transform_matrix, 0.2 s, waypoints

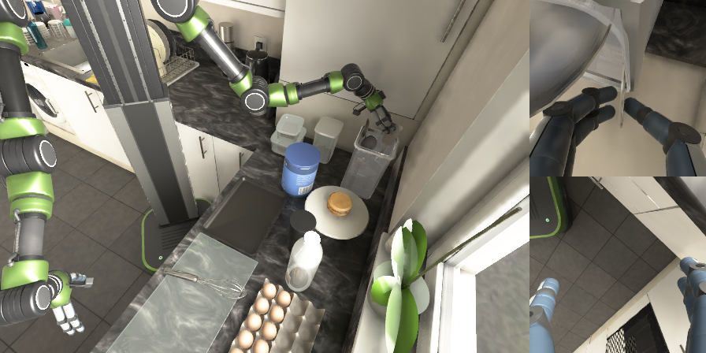R 600 -220 35, 0 0 -100, 100 0 0, 126, tips 0 -75 146, 12 74 147, -12 74 147. L 375 887 275, 77 33 -55, -55 79 -29, 6, tips 0 14 145, 12 -9 147, -12 -9 147. Camera 985 186 873, -63 23 -75, 30 95 4
right matrix: 0.000 1.000 -0.002 0.600 1.000 0.000 -0.002 -0.220 -0.002 -0.002 -1.000 0.035; gripper: 0.126; thumb: 0.000 -0.075 0.146; index: 0.012 0.074 0.147; middle: -0.012 0.074 0.147
left matrix: -0.334 -0.545 0.769 0.375 -0.522 0.786 0.331 0.887 -0.785 -0.290 -0.547 0.275; gripper: 0.006; thumb: 0.000 0.014 0.145; index: 0.012 -0.009 0.147; middle: -0.012 -0.009 0.147

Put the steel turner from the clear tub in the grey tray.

right matrix: 0.000 1.000 -0.001 0.600 1.000 0.000 -0.001 -0.220 -0.001 -0.001 -1.000 0.035
left gripper: 0.000; thumb: 0.000 0.009 0.145; index: 0.012 -0.004 0.147; middle: -0.012 -0.004 0.147
